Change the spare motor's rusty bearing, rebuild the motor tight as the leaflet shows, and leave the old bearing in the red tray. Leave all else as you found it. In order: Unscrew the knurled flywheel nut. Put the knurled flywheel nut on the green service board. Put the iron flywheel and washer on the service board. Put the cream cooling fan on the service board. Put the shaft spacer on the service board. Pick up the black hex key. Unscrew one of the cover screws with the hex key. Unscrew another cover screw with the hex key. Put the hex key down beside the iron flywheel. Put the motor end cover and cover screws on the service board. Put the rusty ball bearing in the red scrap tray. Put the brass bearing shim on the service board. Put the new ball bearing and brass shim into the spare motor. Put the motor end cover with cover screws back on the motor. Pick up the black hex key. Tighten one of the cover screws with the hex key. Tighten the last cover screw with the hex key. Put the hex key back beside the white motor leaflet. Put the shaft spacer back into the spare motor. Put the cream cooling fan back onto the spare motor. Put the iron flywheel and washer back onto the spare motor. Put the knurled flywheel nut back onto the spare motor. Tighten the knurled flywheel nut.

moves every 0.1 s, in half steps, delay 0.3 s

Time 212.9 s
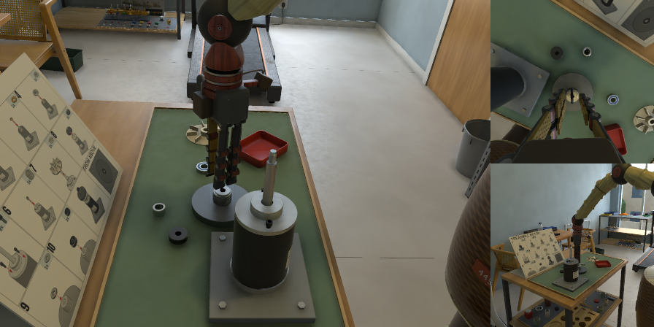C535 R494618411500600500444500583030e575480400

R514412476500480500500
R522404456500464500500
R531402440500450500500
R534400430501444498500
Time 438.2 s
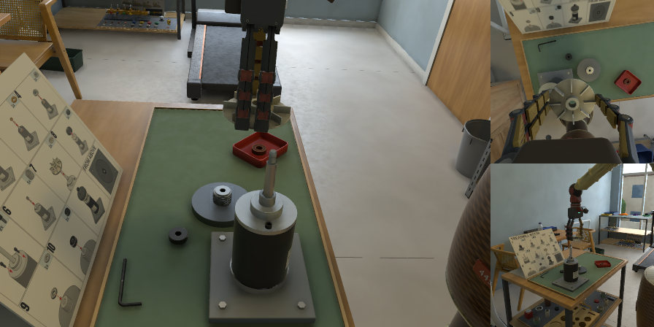C535 R507570387499600501503499600097e602454389

R510498469
hold
hold
hold
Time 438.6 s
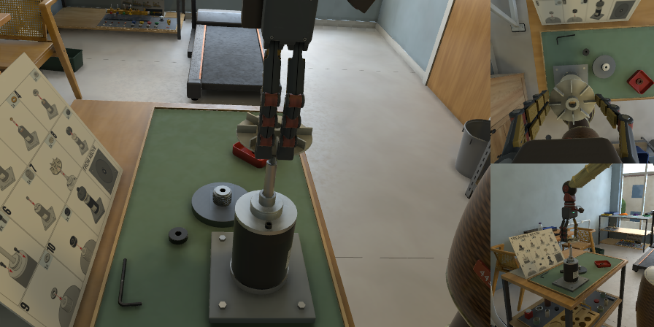C535 R512569369500600501496499600097e606452382

hold
hold
hold
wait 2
R502496504
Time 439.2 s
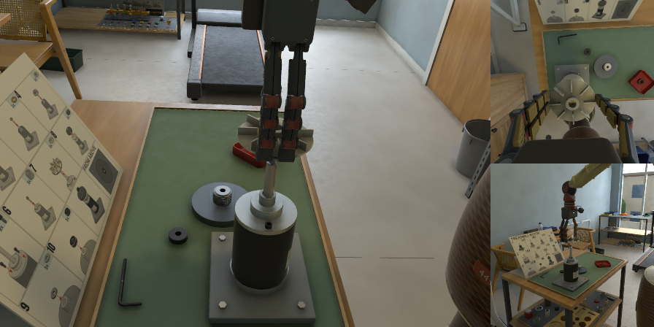C535 R512569369500600500496500600097e606452382

hold
R502498504
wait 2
R502512501
R502528501
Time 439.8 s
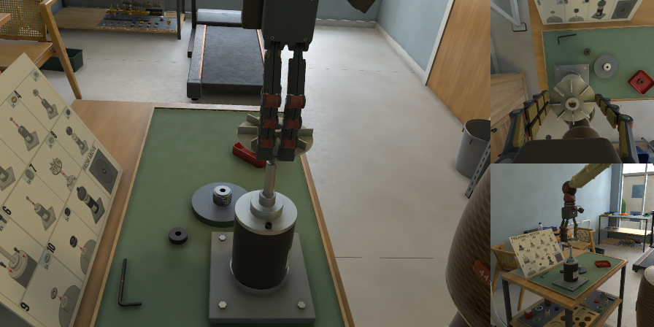C535 R512569370500600500496500600097e606452382

R502534501
R502528501
R504526501
R504530501
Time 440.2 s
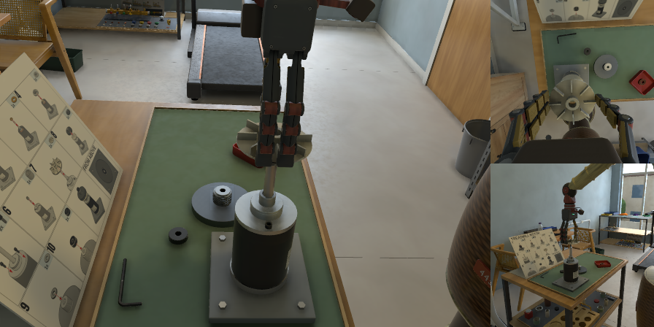C535 R512571370500600500496500600097e604453382

R503538500
R502548501
R500552503
R500546503
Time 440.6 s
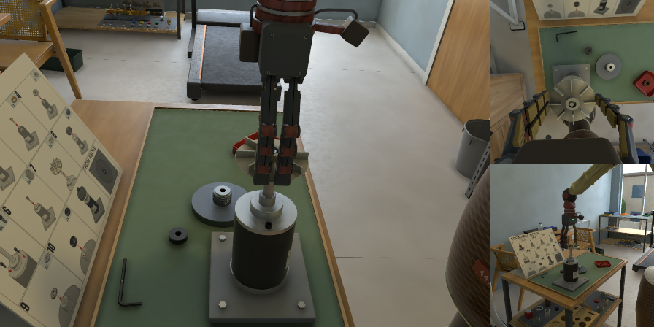C535 R512579370500600500496500600097e602455382

R500532503
R500518503
hold
R500500503
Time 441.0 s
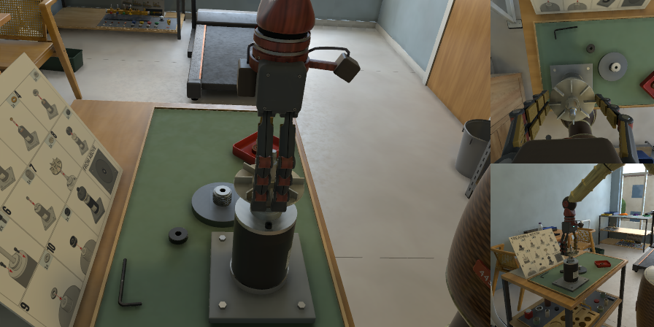C535 R512590370500600500496500600097e597459381

hold
hold
R500498503
R500498503500500500517
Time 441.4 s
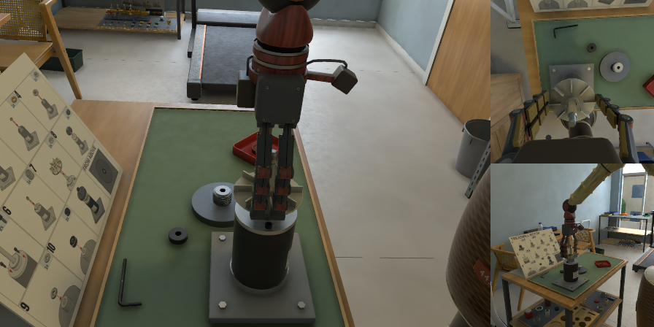C535 R512592370500600500496500600097e596460381

hold
hold
hold
hold
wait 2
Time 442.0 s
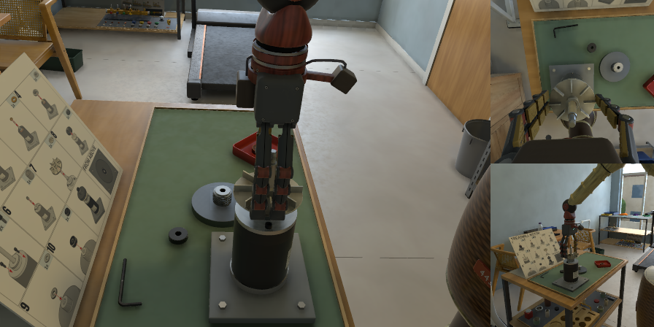C535 R511592370500600500496500600099e595460381

R504496501
hold
hold
hold
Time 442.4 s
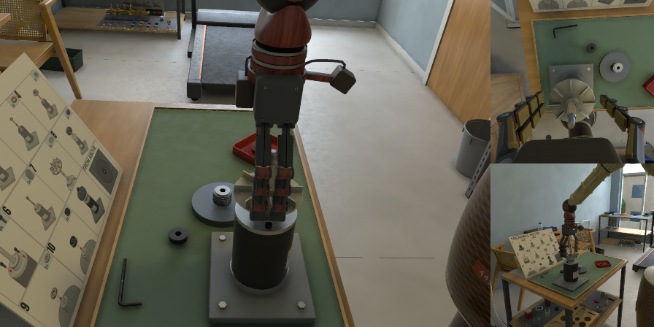C535 R511592370500600500496500600114e596460381

R502468501
R502440501
R503416500
R504414501500500500460
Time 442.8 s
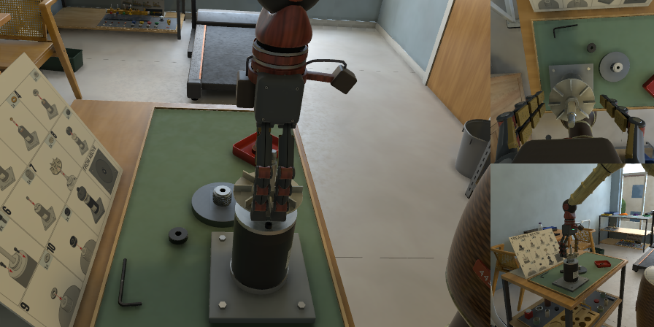C535 R512592370500600500496500600114e596460381

R499414507500500500460
R495424516500496500460
R486452540500470500500
R477480566500440500460
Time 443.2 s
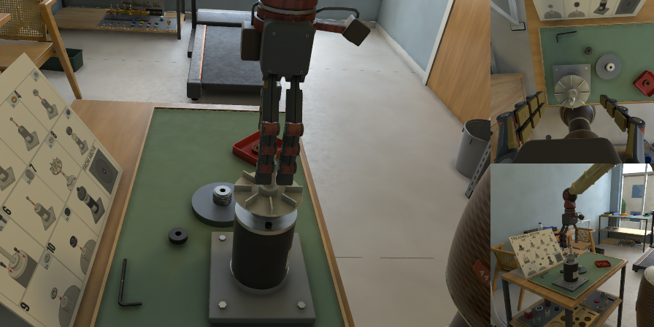C535 R512575370499600500496500600114e603455382

R471510590501420498460
R465526600501412498460
R470552594500408500460
R473574581502408501468
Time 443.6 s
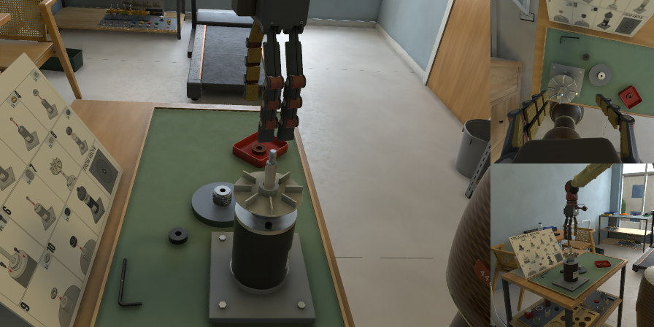C535 R508567380499600500467500594095e604453385

R480594566503408503500
R484604551503406503500
R487610541502406501500
R490614535502406501500
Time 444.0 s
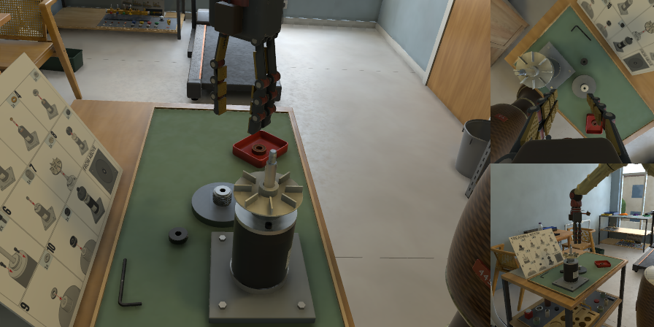C535 R502578397501600499420501560064e595459393

R490612531500408503500
R493608528500414503500
R495584522502434504500
R499556514502454504500
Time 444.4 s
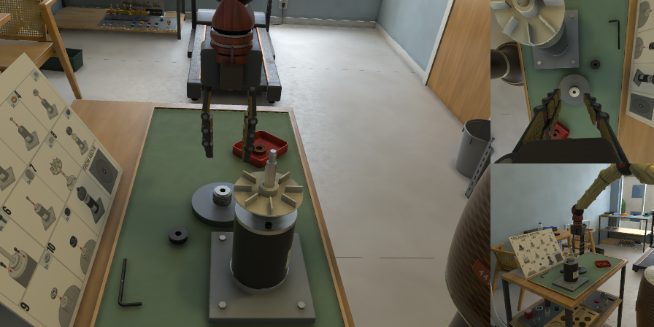C535 R497604408501600499401501486050e582470398

R501524506500476503500
hold
hold
R503496497502500501500
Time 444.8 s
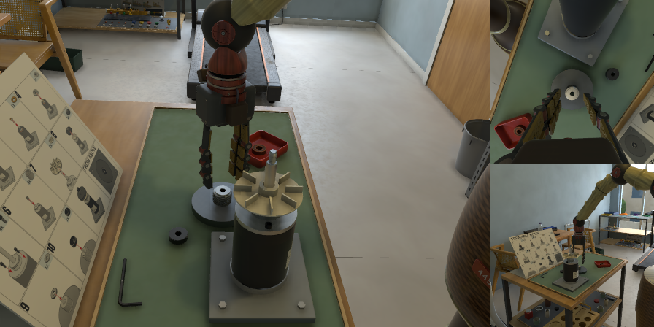C535 R496620412500600500415500447050e575481401

hold
hold
hold
hold
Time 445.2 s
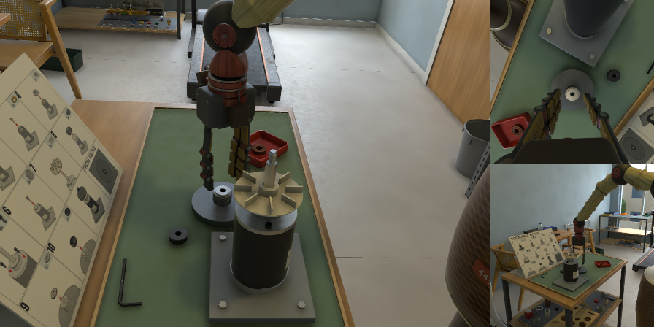C535 R496621413500600500417500444050e574481401

hold
R503496497
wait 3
R501514498
R503534497
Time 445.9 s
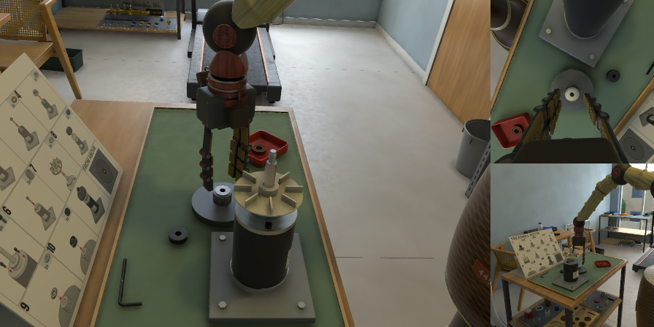C535 R496621412500600500417500444050e574481401

R503544497
R501536498
R503518500
hold
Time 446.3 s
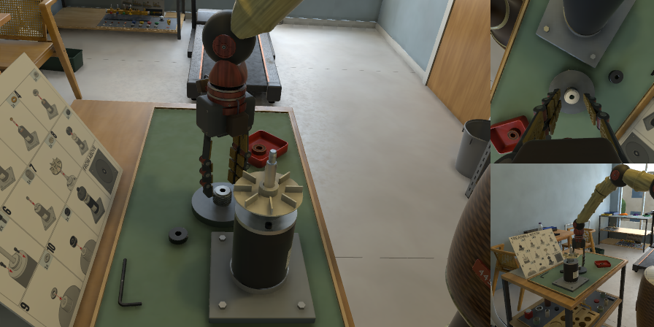C535 R496626412500600500417500444050e573483401

hold
R504496498500500500460
R504498498500500500460
R501498498500500500460
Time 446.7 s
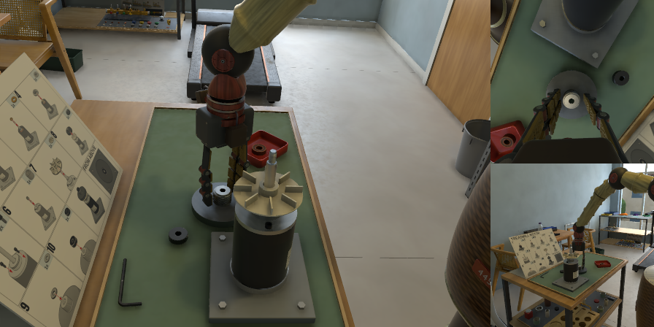C535 R496630412500600500417500444050e571486402

hold
R503496500500500500460
R503494500500500500460
hold
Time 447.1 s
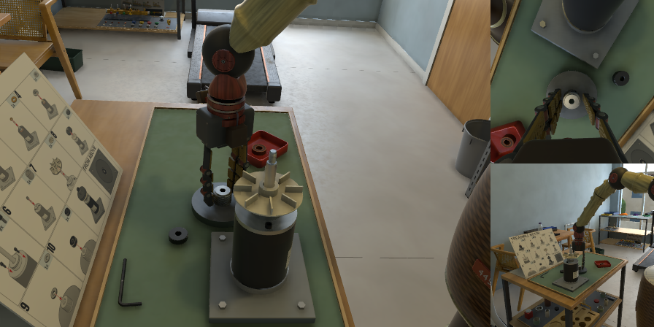C535 R496630412500600500417500444047e571487402

hold
hold
hold
hold
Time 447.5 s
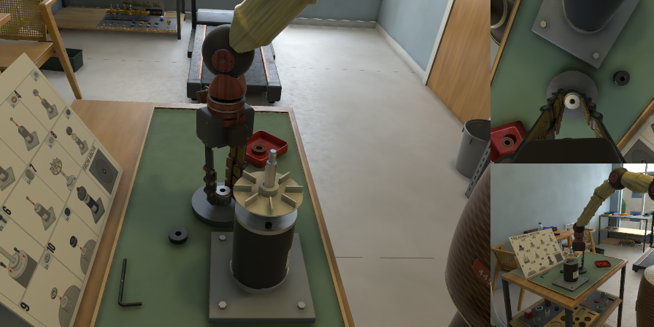C535 R496630412500600500417500444034e571487402

hold
R502466494502506501500
R504436488502516501500
R506396479500542503500
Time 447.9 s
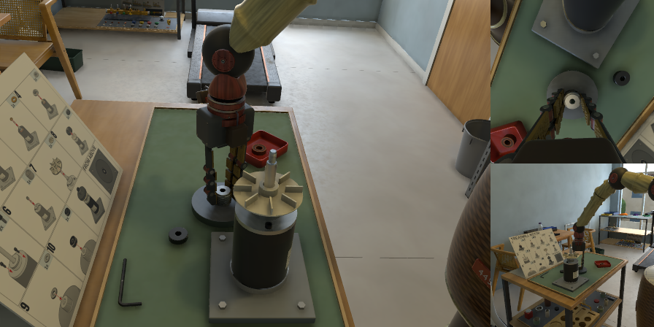C535 R496630412500600500417500444034e571487402

R511364470499566502500
R515356466499580502500
R513362464500582500500
R515372463500582500500
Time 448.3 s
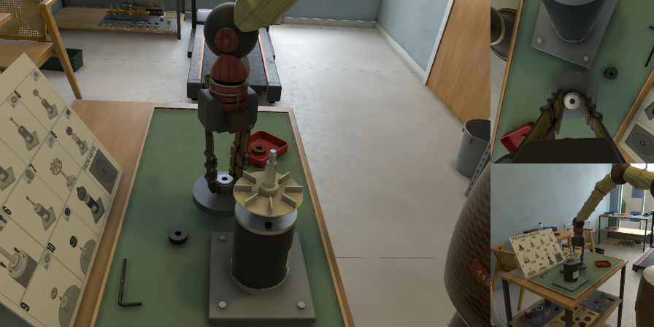C535 R497618409500600500407500464034e575480400

R511372460500582500500
R515370456499582502500
R520374450499582502500
R526384436499584502500
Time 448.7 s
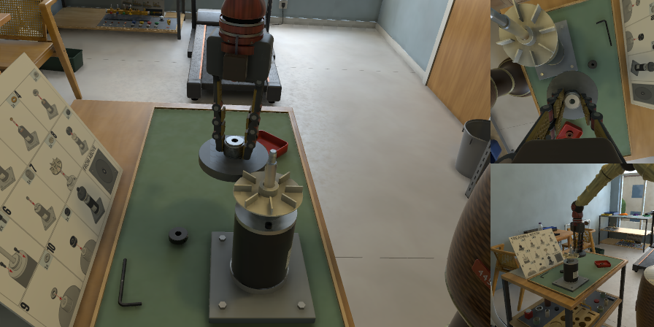C535 R500595402500600500401500516034e588466395

R530398424500586500500
R535426410500586500500
R538454402499580502500
R533476418497562500500
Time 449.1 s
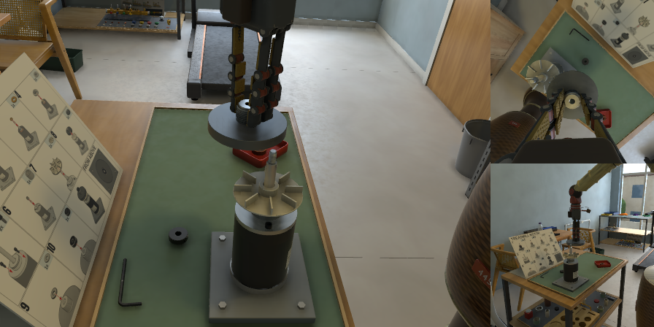C535 R506570390500600500434500575034e600456390

R522480444497542500500
R511484473498522499500
hold
R500486503499500502500
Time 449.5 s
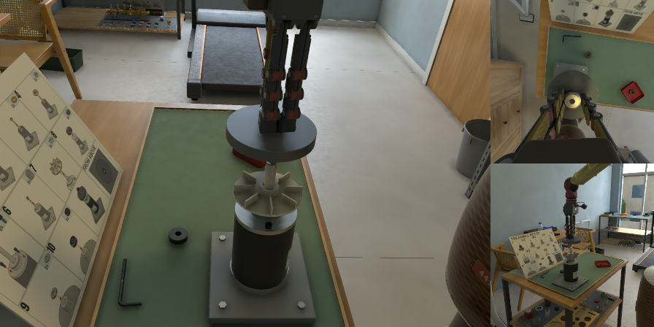C535 R513564372500600500481500598034e608451384

hold
hold
hold
hold
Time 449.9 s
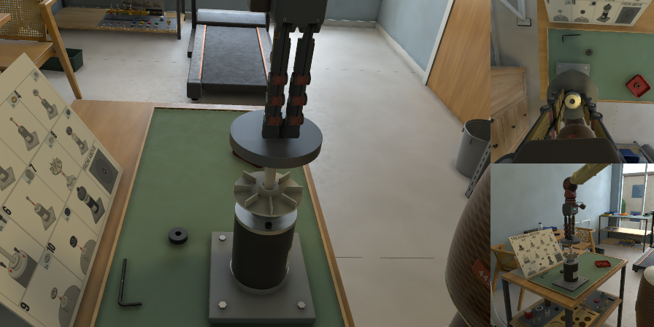C535 R513564370500600500487500599034e609451383

hold
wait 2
R502488504
hold
R502488501
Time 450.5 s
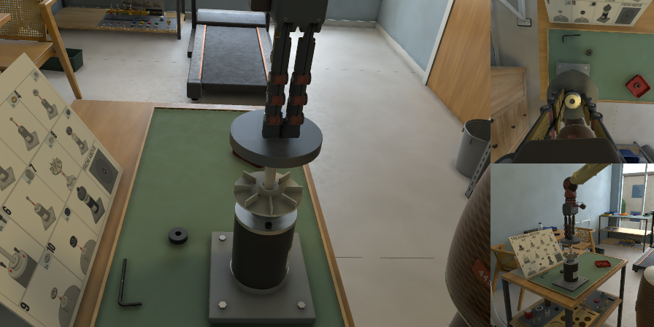C535 R513564370500600500487500599034e609450383

hold
hold
R503502500
R503514500
R503522500
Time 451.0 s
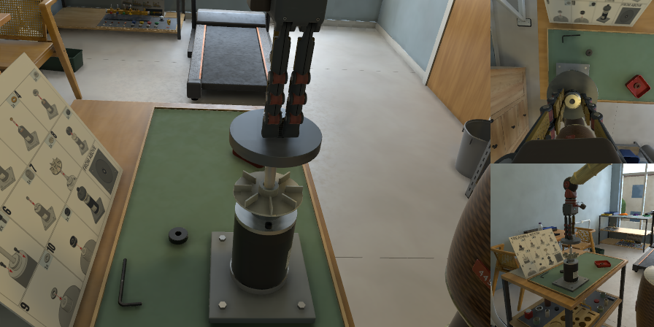C535 R513564370500600500487500599034e609450383

R500516500
R502514501
R504516501
R504526501
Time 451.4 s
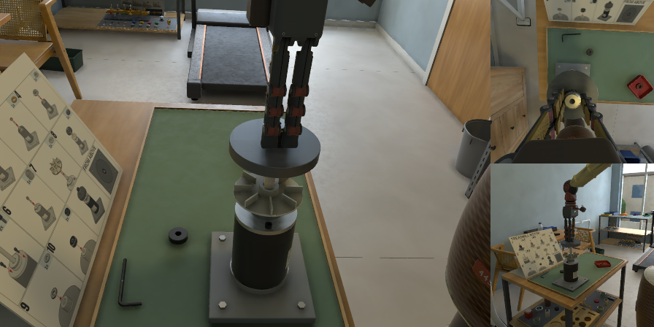C535 R513568370500600500487500599034e607452383

R503536503
R502530501
R502516501
R502506501
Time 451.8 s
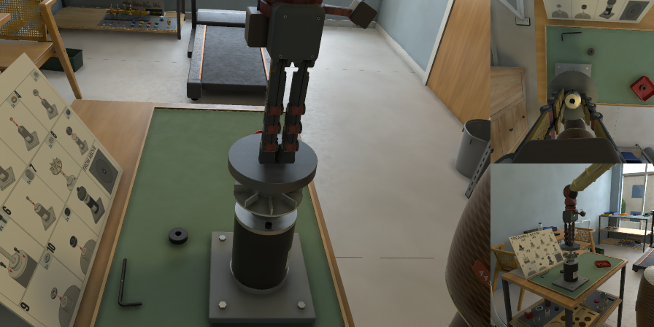C535 R513575370499600500487500599034e605453382

R502502501
R502500501
hold
hold
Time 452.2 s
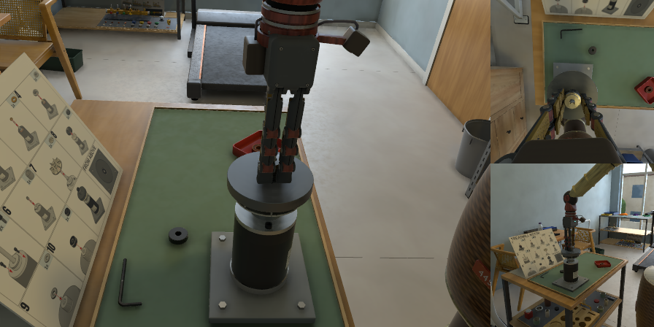C535 R513582370500600500487500599034e602456382

R500490500500500500500
hold
hold
R502490501
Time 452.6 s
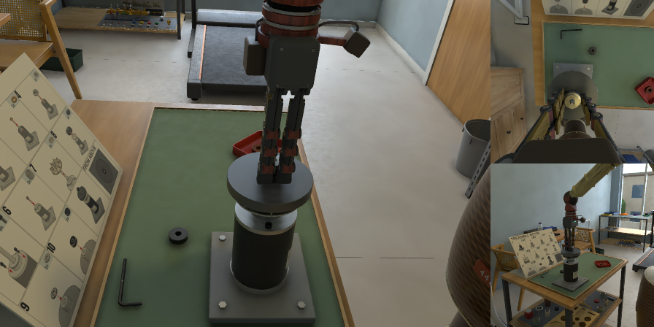C535 R513582370499600500487500599034e602456382

R502488501500500500500
hold
hold
hold
hold
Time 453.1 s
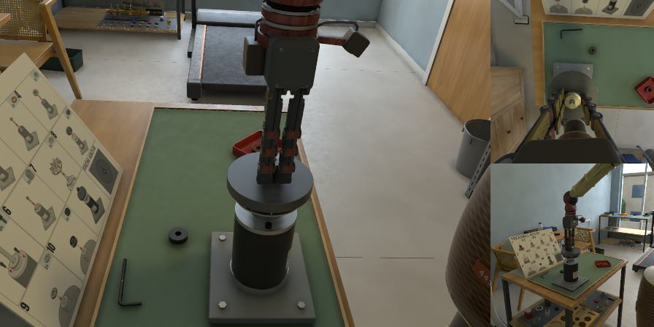C535 R513582370500600500487500599034e602456382

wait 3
R504496501500500500516
hold
hold
R502496501
hold
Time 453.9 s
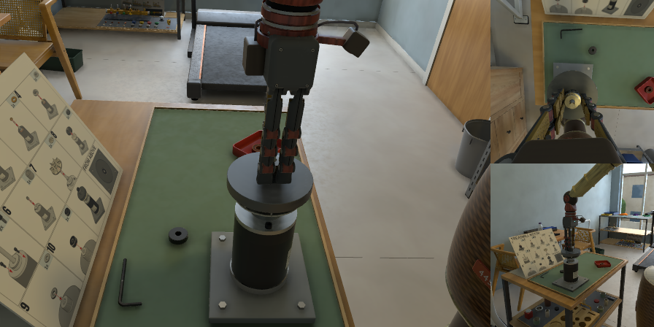C535 R513582370500600500487500599034e602456382

hold
hold
hold
R504498501
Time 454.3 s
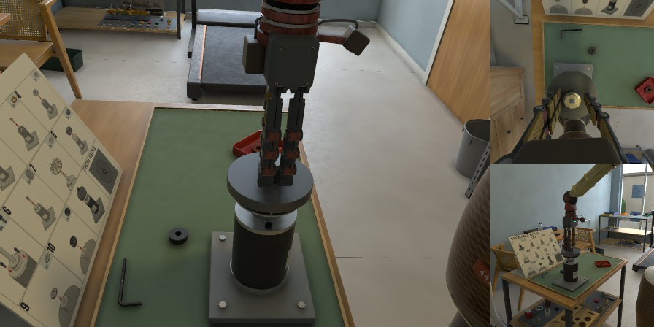C535 R513581370500600500487500599050e602456382

hold
hold
R502474501
R500448503500500500496
R496428505
